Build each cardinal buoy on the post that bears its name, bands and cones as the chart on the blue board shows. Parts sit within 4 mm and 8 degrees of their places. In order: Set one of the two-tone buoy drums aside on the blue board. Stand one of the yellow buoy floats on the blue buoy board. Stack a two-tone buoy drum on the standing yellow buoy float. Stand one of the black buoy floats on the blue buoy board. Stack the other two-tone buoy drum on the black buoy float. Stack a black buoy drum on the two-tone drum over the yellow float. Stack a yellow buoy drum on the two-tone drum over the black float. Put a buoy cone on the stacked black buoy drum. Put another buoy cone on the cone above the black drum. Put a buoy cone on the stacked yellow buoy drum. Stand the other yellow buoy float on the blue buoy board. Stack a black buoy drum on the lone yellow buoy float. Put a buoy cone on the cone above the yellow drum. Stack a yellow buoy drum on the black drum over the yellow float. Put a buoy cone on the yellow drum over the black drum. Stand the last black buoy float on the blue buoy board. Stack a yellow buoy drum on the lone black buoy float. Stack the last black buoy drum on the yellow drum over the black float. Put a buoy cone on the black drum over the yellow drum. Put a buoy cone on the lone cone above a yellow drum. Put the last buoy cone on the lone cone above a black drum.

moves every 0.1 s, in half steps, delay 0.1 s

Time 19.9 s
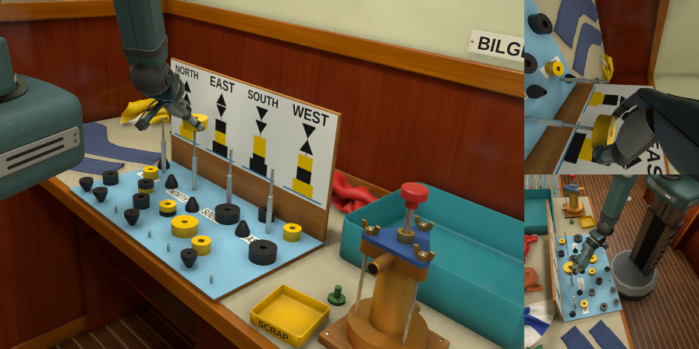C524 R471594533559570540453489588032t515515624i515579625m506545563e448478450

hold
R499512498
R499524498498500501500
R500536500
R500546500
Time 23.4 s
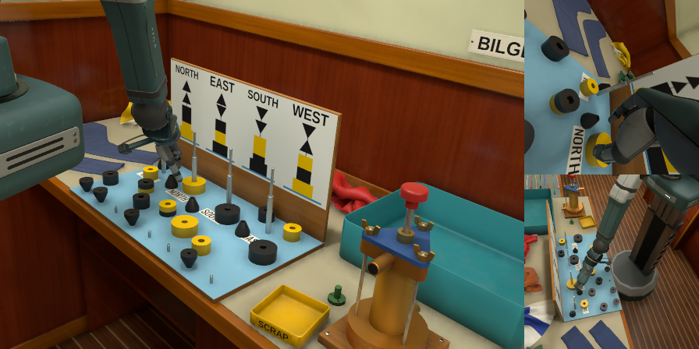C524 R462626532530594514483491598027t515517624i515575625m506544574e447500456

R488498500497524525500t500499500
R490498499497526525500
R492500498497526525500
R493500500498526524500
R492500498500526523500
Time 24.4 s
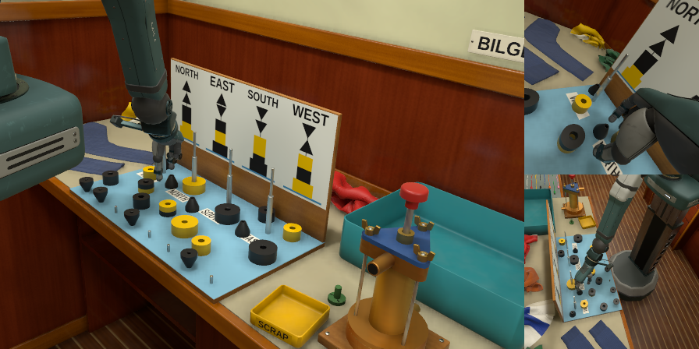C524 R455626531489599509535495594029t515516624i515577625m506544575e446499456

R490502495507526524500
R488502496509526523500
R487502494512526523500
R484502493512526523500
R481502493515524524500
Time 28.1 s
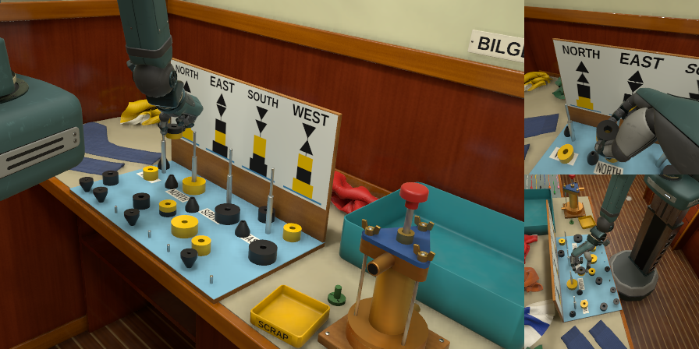C524 R463597528465582546579500561019t515523624i515570625m507544564e451476449

R543494528500506500500
R522502517
hold
R503500501
hold
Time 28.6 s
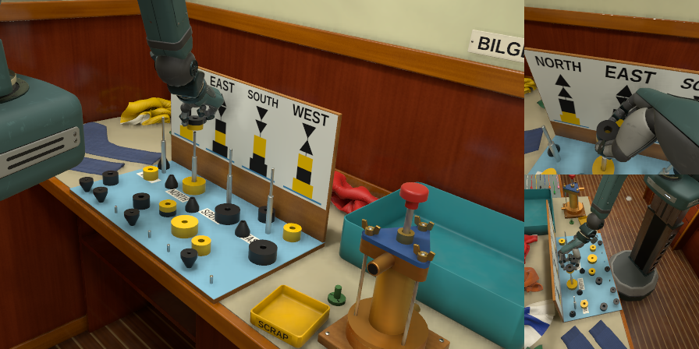C524 R472595533467582547582501557020t515523624i515570625m507545563e454477448

R502502499
R498512501502500499500
R497524502502498499500
R497546502
R499562498
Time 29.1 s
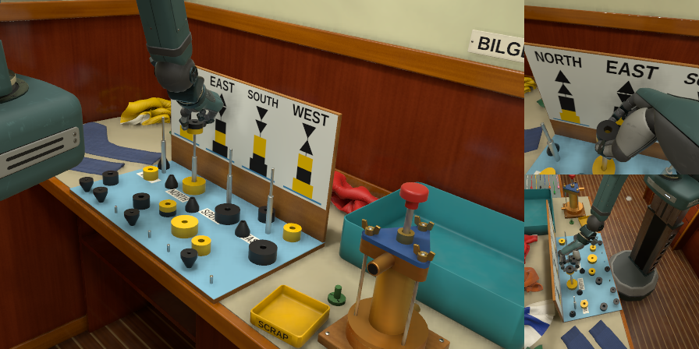C524 R472598534467582547582500558020t515523624i515570625m507545563e455479449

R502566499
R502562499
R502552499
R500548500
R500558500
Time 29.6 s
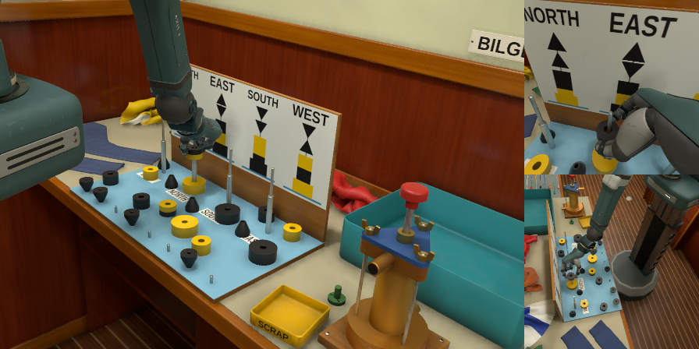C524 R472614534467582547582500558020t515523624i515570625m507545563e456493453

R502570499
R500562500
R500542500t501508498i501492498
R502522499t500503500i500497500
R502510499t500499500i500501500
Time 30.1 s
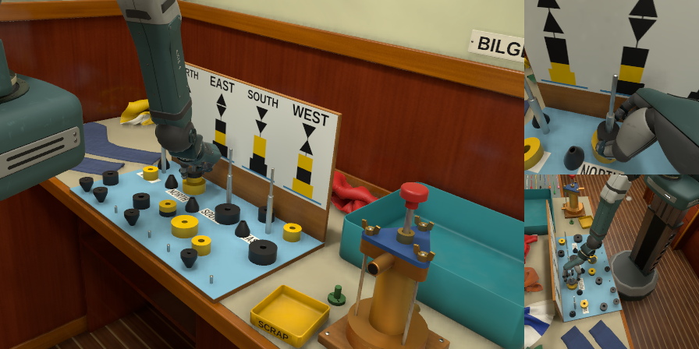C524 R472628534467582547582500558020t514523624i515570625m507545563e456507454

Rt500497500i500503500
R500502500t500495500i500505500
Rt501494500i501506500m500499505
Rt501496500m500499506
Ri500502500m500500506
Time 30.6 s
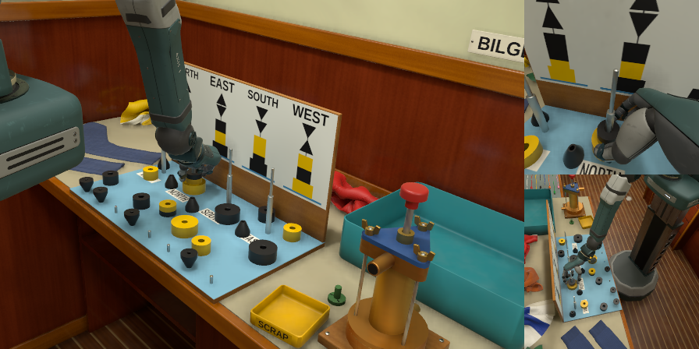C524 R472629534467582547582500558028t514517624i515576625m507544565e456508454

R502496499m500500506
R502478499m500500505
R501460495t500495500i500505500
R502458473500502500500t500491500i500509500m500500502
R506466445500504500500
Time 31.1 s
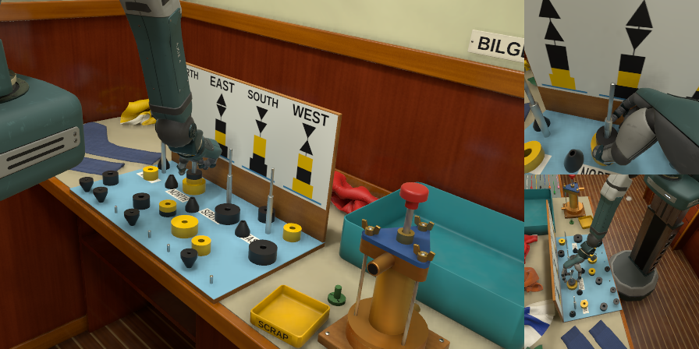C524 R472623533467582547582499558033t515514624i515580626m507544573e456504454

R510482419500506500500
R512496404500508500500
R512504397498510501500
R512506397498510501500
R516510399500512500500
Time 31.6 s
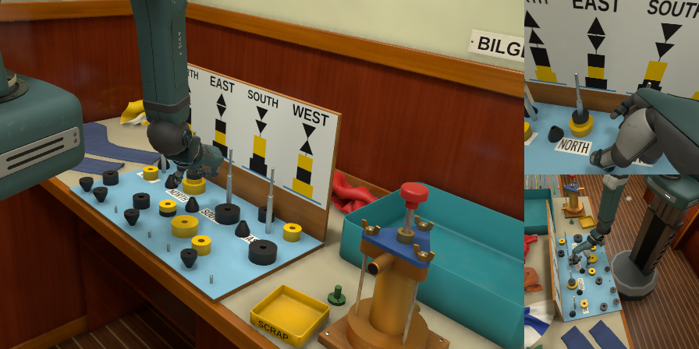C524 R475620510470582549586500552043t515507624i515586625m507544574e461493451

R523510407500512500500
R538514435500512500500
R550518467500512500500
R560520506500510500500
R561518531498508501500
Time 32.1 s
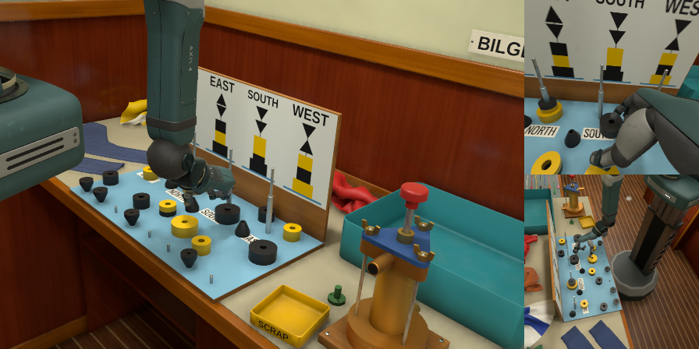C524 R485624493476582553591500542043t515507624i515586625m507544574e469494447

R552512536500506500500
R538510528500504500500
R521504515
R509500506
hold
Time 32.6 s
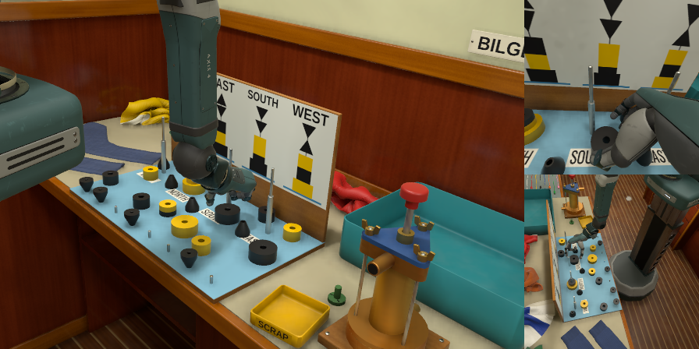C524 R494627500478582553592500538043t515507624i515586625m507544574e473499446

R502500499
R502502499
R502516499
R500530500
R500536500
R500530500t500506500i500495500
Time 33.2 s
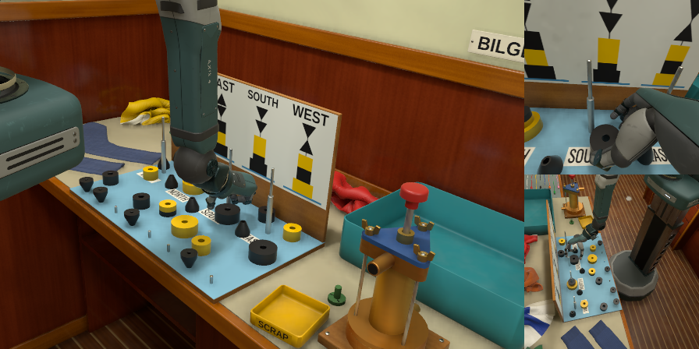C524 R495630500478582553592500538043t515507624i515586625m507544574e474502446

R502520499
R502510499t500506500
Rt500499500i500495500
Ri500495500
R500500500i500495500
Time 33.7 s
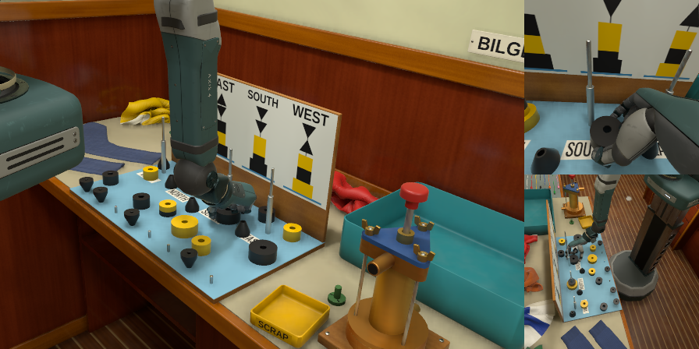C524 R495635500478582553592500538035t515512624i515581625m507544574e474507447

Rt501503500i501498500
Rt501509500i501494499m500500498
Rt501514499i501489498m500500497
R500496500t501513499i501488498m500500497
R500478500t500514498i501486498m500500497
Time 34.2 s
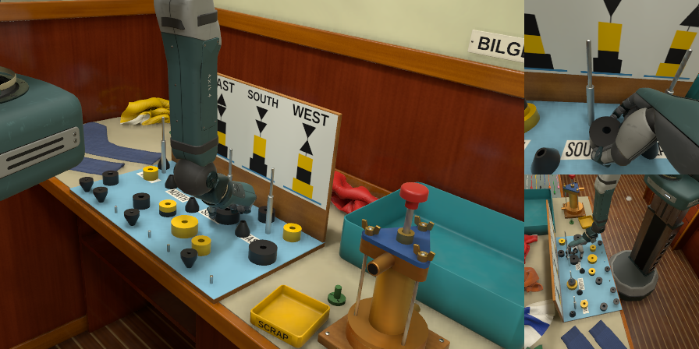C524 R495635500478582553592500538033t515512624i515577625m507544572e474507447

R500452500m500500497
R500426500m500500497
R500408500m500500497
R500400500
R498398501t501514499m500500497
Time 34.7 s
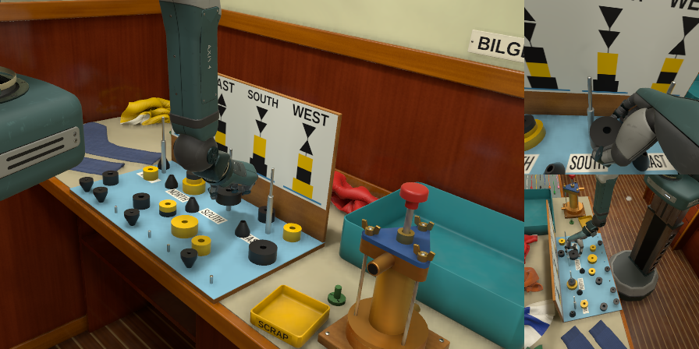C524 R495620500478582553593500538032t515513624i515577625m507544568e473493445

R501400502
R503406501m500500497
R511424503500502500500
R515448510
R507480526498498501500m500501499
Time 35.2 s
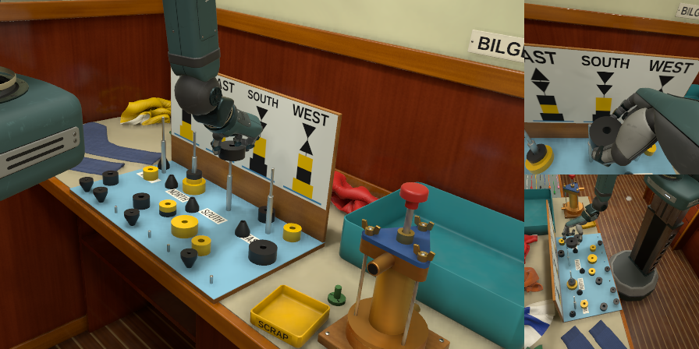C524 R496595500479582553593500537032t515513624i515577625m507544564e469470438

R496502544498494501500
R489510547500494500500
R486508539500494500500
R490504522
hold
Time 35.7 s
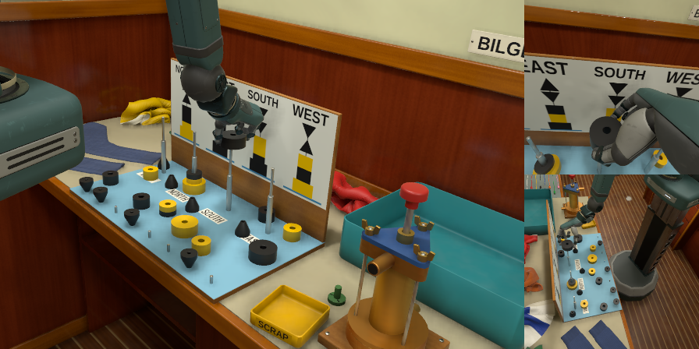C524 R495594509477582552591500541033t515513624i515577625m507545563e467471440

hold
hold
R498510501502500499500
R498524501
R498540501
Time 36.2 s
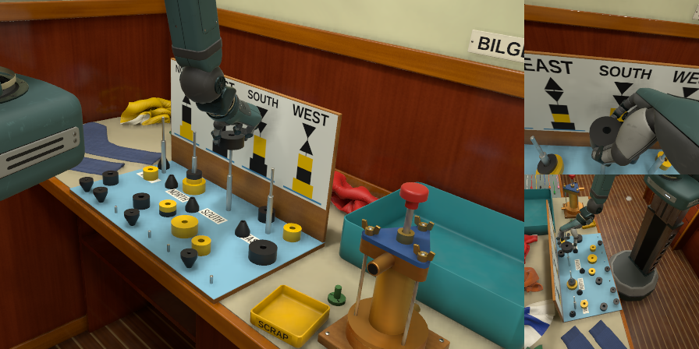C524 R495596510476582552591500541033t515513624i515577625m507545563e467472440

R500552500
R500560500
R500562500
R502554499
R502546499
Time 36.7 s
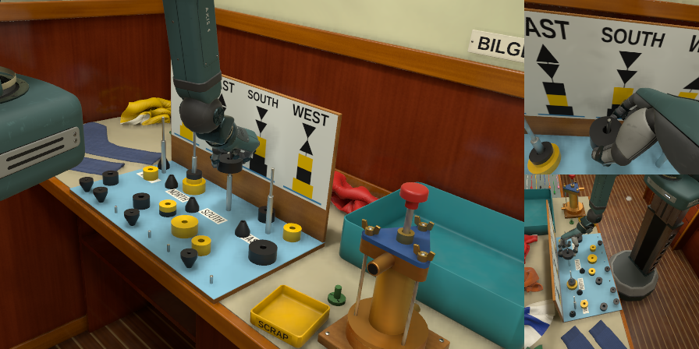C524 R494611511476582552591500542033t515513624i515577625m507545563e469484445

R501552497
R500566500
R501578502
R500576500
R500560500
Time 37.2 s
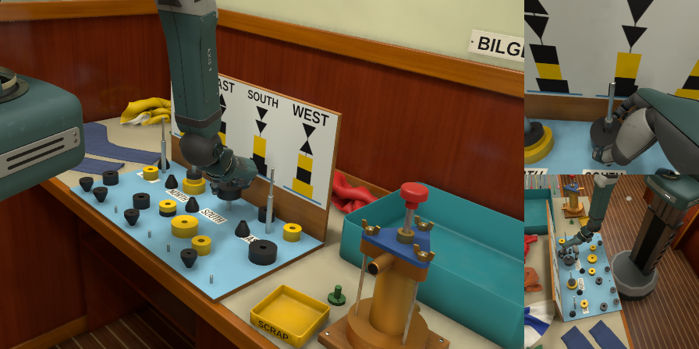C524 R495627511476582552591500541033t514513624i515577625m507545563e471499448

R500540500t502510499i501490499
R500522500t501503500i501497500
R500510500t500499500i500501500
Rt500496500i500503500
Rt500495500i500504500
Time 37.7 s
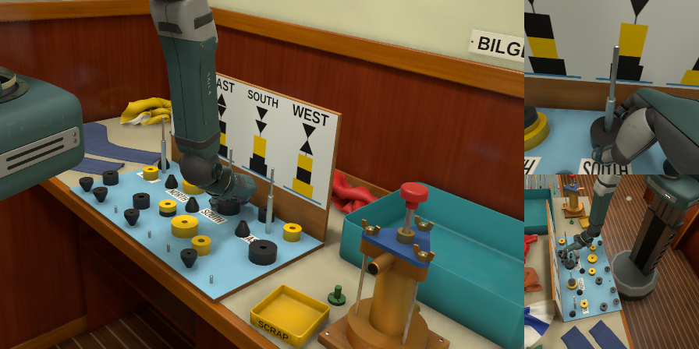C524 R495635511476582552591500541035t514512624i515579625m507545563e471509448

Rt500493500i500508500m500499505
Rt500497500i500506500m500499506
Rt501499500m500500506
R500496500m500500506
R500476500m500500505
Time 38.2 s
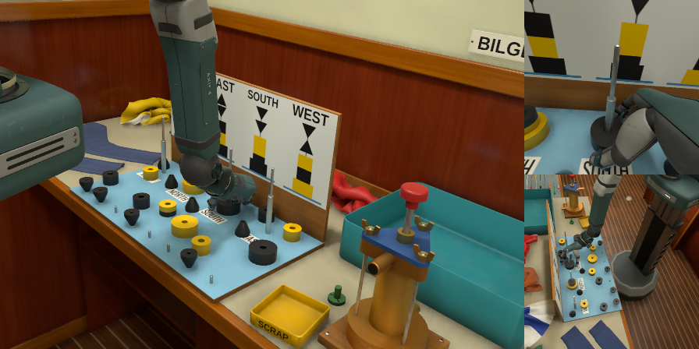C524 R495635511476582552591500542043t515507624i515586625m507544569e471509448

R502454496t500505500i500495500m500499504
R509448476497502499500
R512454458495502499500i500495500
R494470452493498497500t500504500i500495500
R466486455491490496500
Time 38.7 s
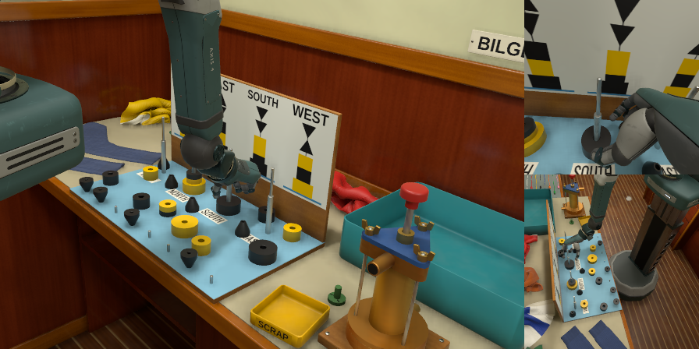C524 R496624505478583551591500541036t515511624i515581625m507543574e472498446

R435496467487480494500t500503500i500497500
R418500480485472490500t500499500
R413504492485470490500t501504500i501495500
R414506501486468492500t500502500i500499500
R415508514488468491500t500505500i500495500
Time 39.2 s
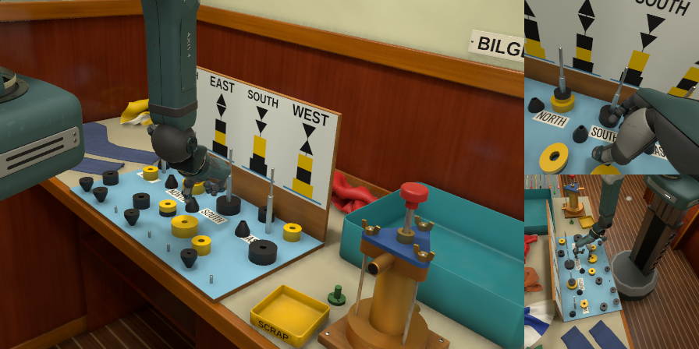C524 R478624497475590535581499559029t515515624i515576625m507543574e466491448

R419510525490470492500t500501500i500502500
R436510529492476495500
R456508527495484496500t500499500
R475504517497490499500
hold
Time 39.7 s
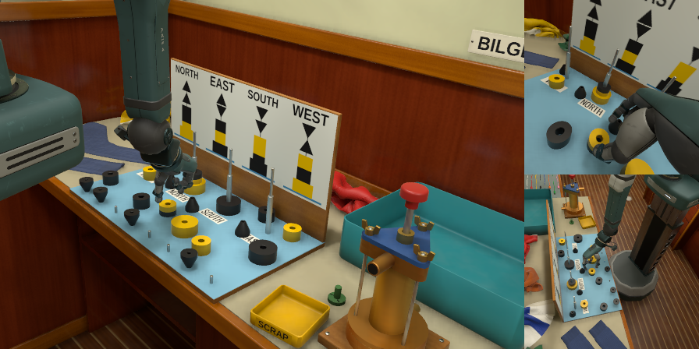C524 R462627503474594523566500575028t515517624i515577625m507543574e455491453

R498500501500500500500
hold
R500502500
R497516499
R497530499
R500534500
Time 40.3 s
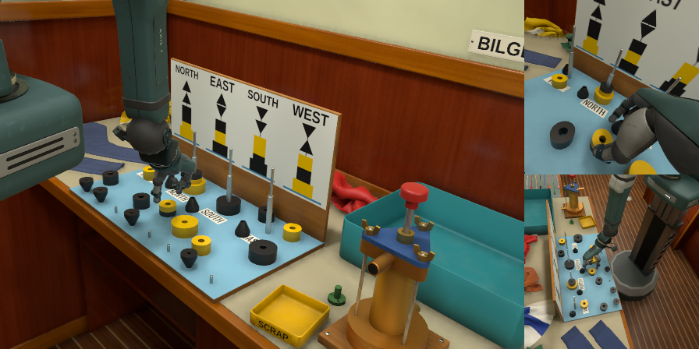C524 R462628503474594523566500575029t515516624i515577625m507543574e455493453

R500530500t500506500i500495500
R502520499
R500510500i500495500
Rt500505500i500495500
Rt500504500i500495500
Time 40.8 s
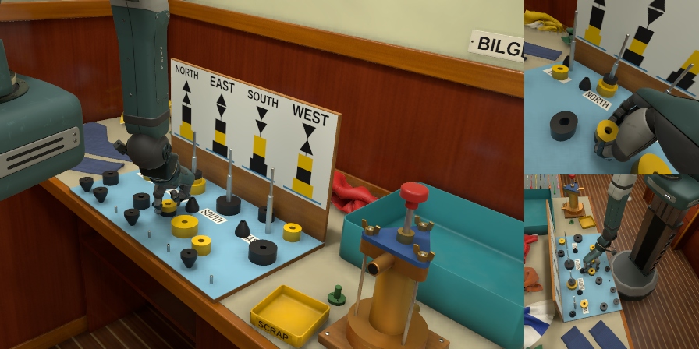C524 R462634503474594523566500575022t515521625i515573626m507543574e455499454

Rt500501500i500498500
Rt500505499i500494499m500500499
Rt500509498i501490498m500500497
Rt501512497i502488497
R502496499m500500497
R506476499t501513497i501487497m500500497
R513450499500502500500m500500497
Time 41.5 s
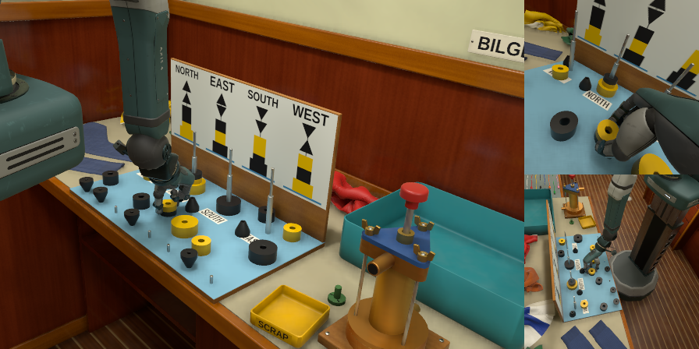C524 R462634503474594523566500575018t515523624i516570625m507543571e455499454

R531426500500506500500m500500497
R548412499500510500500
R560406499500512500500m500500497
R563406499498512501500
R564410501498512501500m500500497
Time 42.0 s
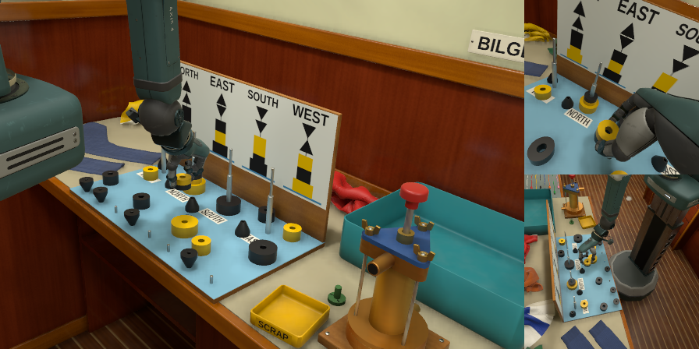C524 R471615503476594525571499571018t515523624i514570625m507543567e459481448

R567414506500512500500
R573428517500512500500
R573448528500510500500i502487497m500501499
R561474531500508500500
R544494530
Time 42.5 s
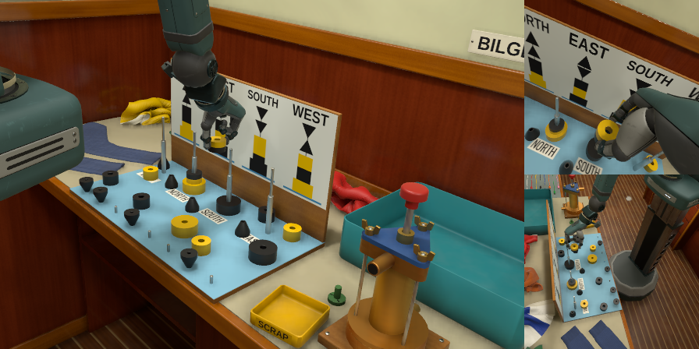C524 R489595507478594527578500563018t515523624i514570625m507544564e463467439

R522502517
hold
R502500499
hold
R500502500
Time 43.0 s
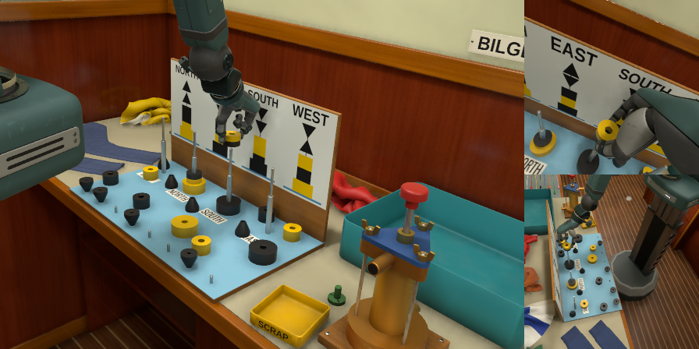C524 R495594511479594527579500561019t515523624i515570625m507544563e465468439

R500512500502500499500
R497526499503500498500
R497544499
R498558501
R501566502
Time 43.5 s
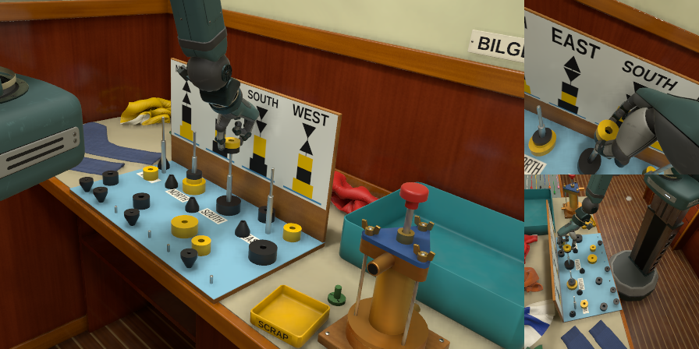C524 R494600511480594528579498561019t515523624i515570625m507544563e466473441

R500564500
R500556500
R500548500
R501558497
R502570499
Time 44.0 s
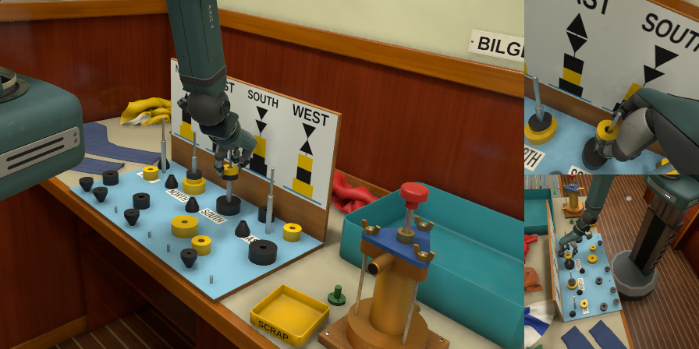C524 R494615511480594528579499561019t515523624i515570625m507544563e469486446

R500564500
R500544500t500510498i502490498m500501500
R500522500t500503500i501497500m500501500
R500510500t500499500i500501500m500499500
Rt500497500i499503500m500499500
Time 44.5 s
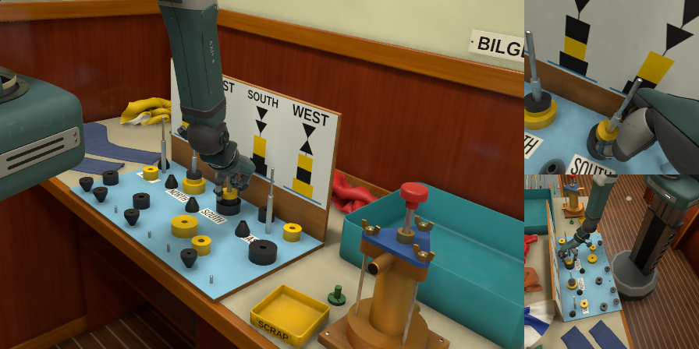C524 R494629511480594528579498561019t514523624i515570625m507545563e470498448

R500504500t500495500i499505500
Rt501493500i500507500m500499505
Rt501496500i501505500m500500506
Ri501502500m500501507
R502496499m499500506
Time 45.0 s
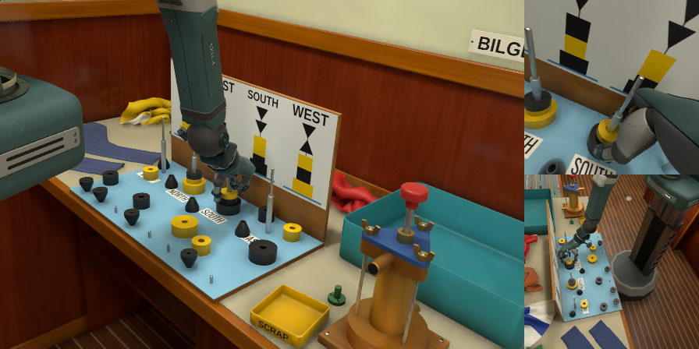C524 R494629511480594528579498561029t515516624i515577626m507543567e470499448

R504482495499498498500m499500505
R506468491495494496500
R511468487488486491500m500500502
R514480480482480485500
R514490480482476483500
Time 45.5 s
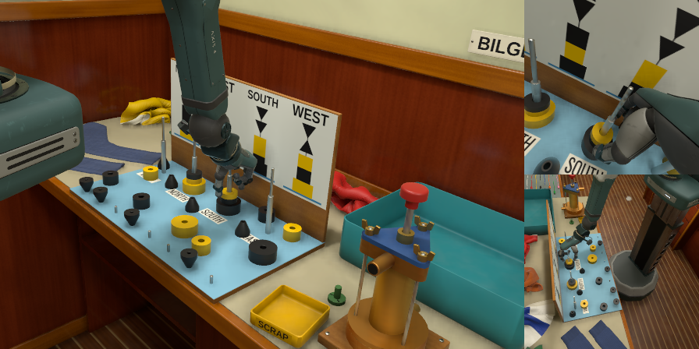C524 R496624509482596524576498565029t515516624i515577626m506544574e470494447

R513492483484474482500
R511494487484474482500
R511494487485474483500
R509494488487474482500
R509496488487472482500
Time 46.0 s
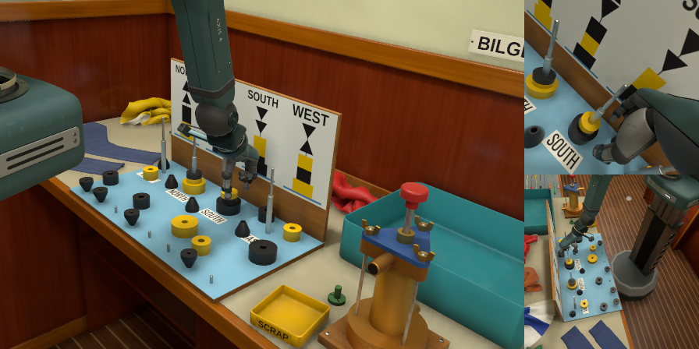C524 R499622504494600506558498581029t515516624i515577626m506543574e472489445

R506496487489472481500
R506496487490472480500
R508496486492472479500
R509496488492474479500
R508496486492474479500
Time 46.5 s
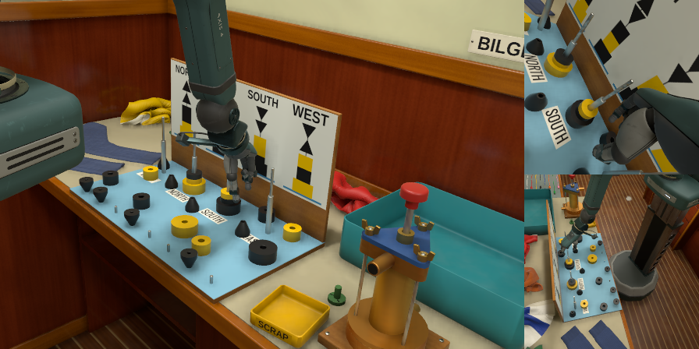C524 R502621500513599497535498594029t515516624i515577626m506543574e472487444

R508496486494474478500
R511496487494474475500
R513498490494474475500
R515500493496476474500
R518502499499478475500
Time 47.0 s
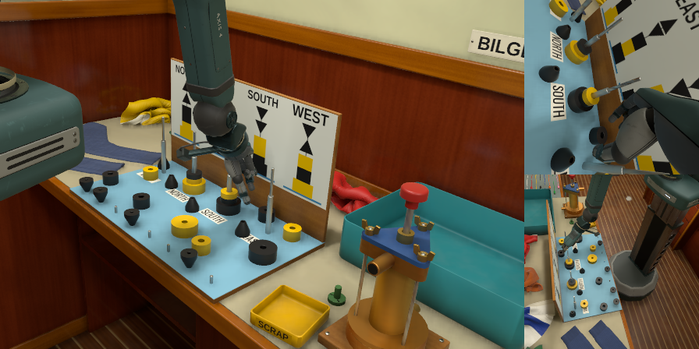C524 R505620497534594497511499599029t515516624i515577626m506543574e473487444

R518504506501478474500
R519506512500478472500
R519514516501478471500
R521520520502482473500
R515528517502486480500
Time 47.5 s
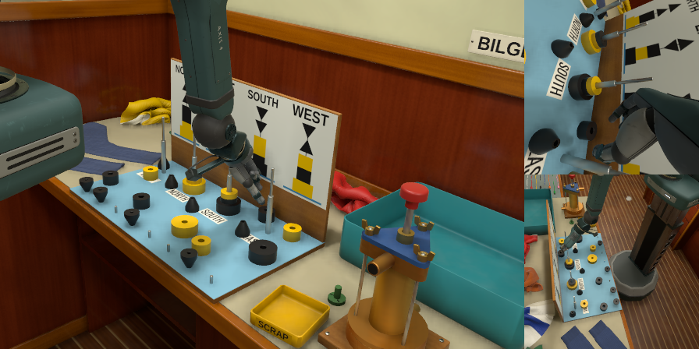C524 R511621499556583506491499600029t515516624i515577626m506543574e474492444

R509532511502492487500
R505524504
hold
hold
hold
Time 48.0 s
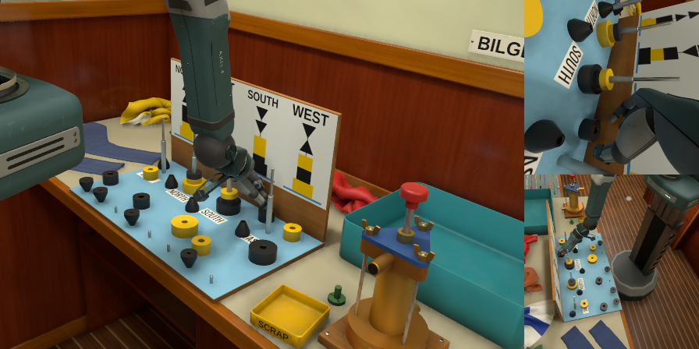C524 R514627502564576511484500599029t515516624i515577626m506543574e475500446

R499516503
R499532503498500501500
R500536500
R500530500t500505500i500495500
R499520498i500495500
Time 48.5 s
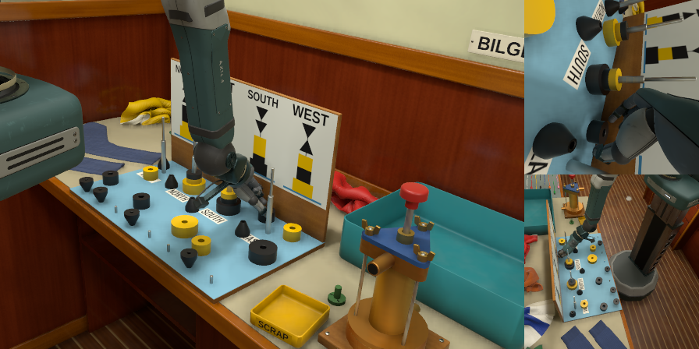C524 R514632502563577510484500599029t515516624i515577626m506543574e475505446

R500510500t500505500i500495500
Rt500504500i500494500
Rt500504500
Rt500504500i500499500
Rt500503499i500496499
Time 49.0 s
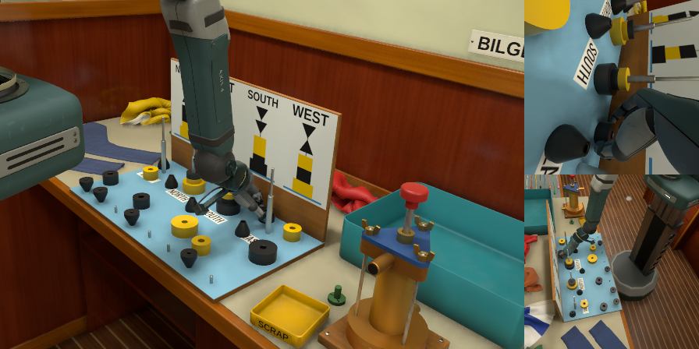C524 R514635502563577510484500599020t515522625i515571626m506543574e475508446

Rt500507498i501492498m500500498
Rt500511498i501487497m500500497
R500496500t501511498m500500497
R500474500t501511498i501488497m500500497
R500448500t501512498m500500497
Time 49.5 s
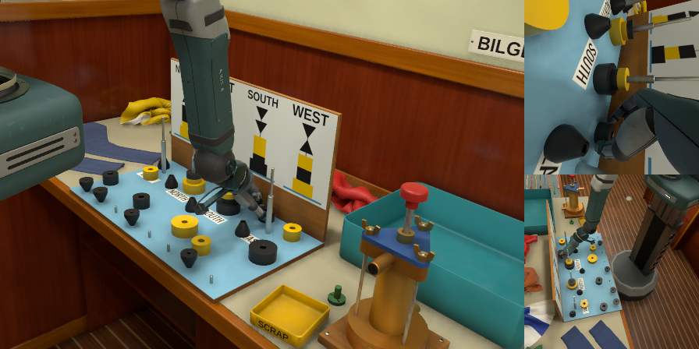C524 R514634502563577510484500599019t515523624i515569625m506544571e475507446

R500418500m500500497
R500400500
R498392501m500500497
R495392503500500500500
R486402511500496500500
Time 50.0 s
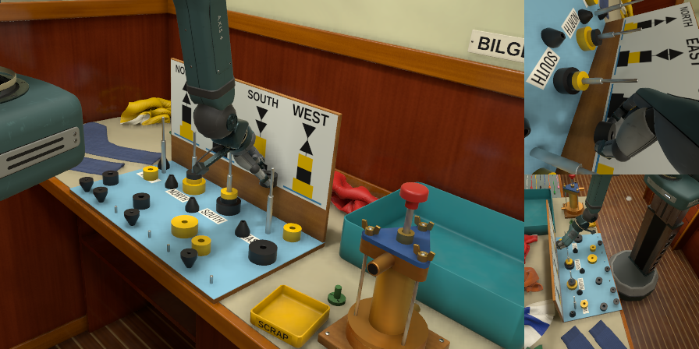C524 R513610502563577511484500599019t515523624i515569625m506544567e473487444

R472416519500494500500m500500497
R452440533500490500500
R435462547500486500500
R422484557500482500500m500501499
R415498561500480500500
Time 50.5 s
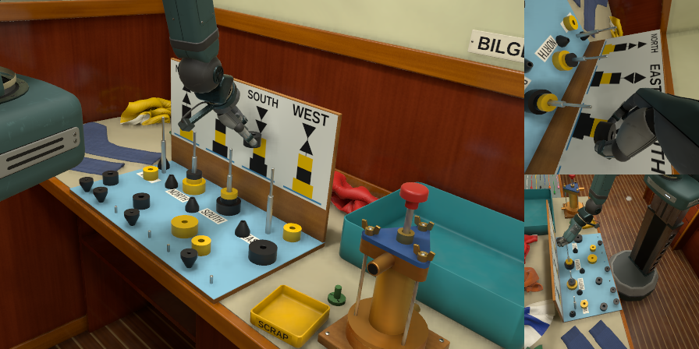C524 R502593511562577517475500597019t515523624i515569625m506544564e464471441

R409504562500480500500
R409504562500480500500
R411504561500482500500
R418504557501484502500
R434504545501488502500
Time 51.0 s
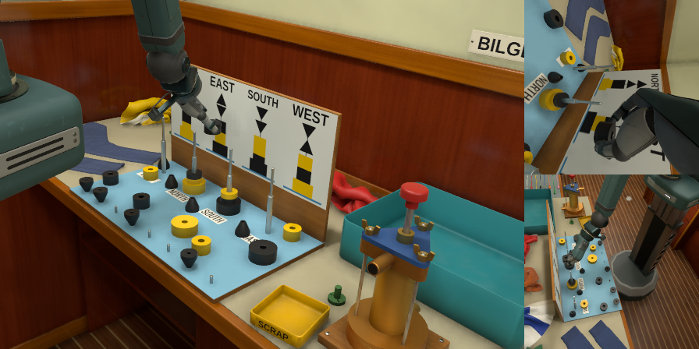C524 R479594527558577527458500591019t515523624i515569625m506545563e453473447

R451502532500490500500
R473500517
hold
hold
hold
R498510501
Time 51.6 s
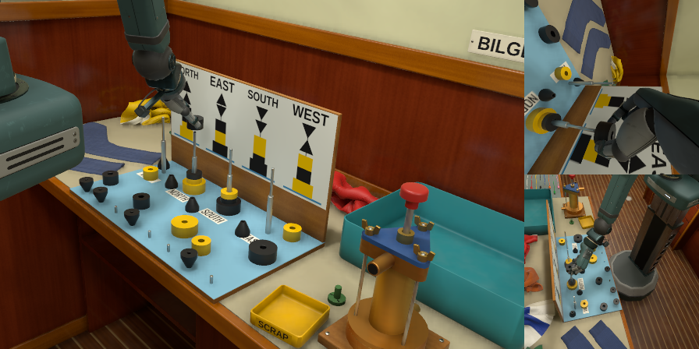C524 R470595533557577530453500588019t515523624i515569625m506545563e447476449

R498522501
R498536501
R500546500
R500558500
R500564500
